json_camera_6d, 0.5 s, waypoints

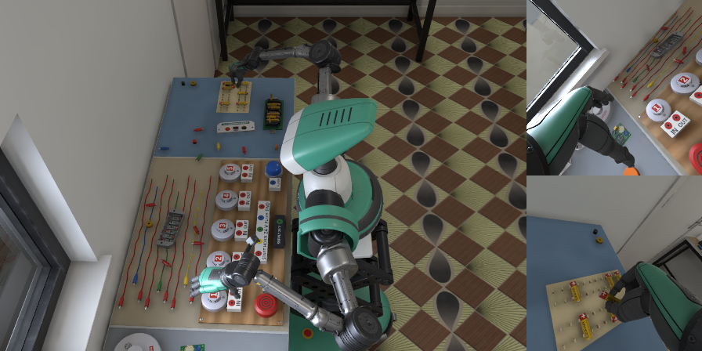R -119 -401 2271, -7 69 72, -64 -59 49, 2, tips 15 36 124, 16 59 125, 7 45 63, -10 43 56, -22 42 51. L -129 323 1457, 4 64 77, 95 22 -22, 96, tips 15 12 123, 21 -106 124, 4 -106 125, -13 -107 122, -28 -104 102. Base. Camera 1563, -4 -64 -77
{"right": {"position": [-0.119, -0.401, 2.271], "rotation": [-0.765, 0.429, -0.481, -0.641, -0.588, 0.494], "gripper": 0.002, "thumb": [0.015, 0.036, 0.124], "index": [0.016, 0.059, 0.125], "middle": [0.007, 0.045, 0.063], "ring": [-0.010, 0.043, 0.056], "little": [-0.022, 0.042, 0.051]}, "left": {"position": [-0.129, 0.323, 1.457], "rotation": [0.309, -0.736, 0.602, 0.950, 0.216, -0.225], "gripper": 0.096, "thumb": [0.015, 0.012, 0.123], "index": [0.021, -0.106, 0.124], "middle": [0.004, -0.106, 0.125], "ring": [-0.013, -0.107, 0.122], "little": [-0.028, -0.104, 0.102]}, "base": [0.000, 0.000, 0.000]}

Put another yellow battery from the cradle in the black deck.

{"right": {"position": [-0.070, -0.384, 2.244], "rotation": [-0.149, 0.656, -0.740, -0.989, -0.112, 0.100], "gripper": 0.000, "thumb": [0.016, 0.050, 0.119], "index": [0.018, 0.046, 0.121], "middle": [0.007, 0.045, 0.063], "ring": [-0.010, 0.043, 0.055], "little": [-0.021, 0.042, 0.050]}, "left": {"position": [-0.129, 0.322, 1.457], "rotation": [0.309, -0.735, 0.603, 0.950, 0.216, -0.224], "gripper": 0.096, "thumb": [0.015, 0.012, 0.123], "index": [0.021, -0.106, 0.124], "middle": [0.004, -0.106, 0.125], "ring": [-0.013, -0.107, 0.122], "little": [-0.028, -0.104, 0.102]}, "base": [0.000, 0.000, 0.000]}
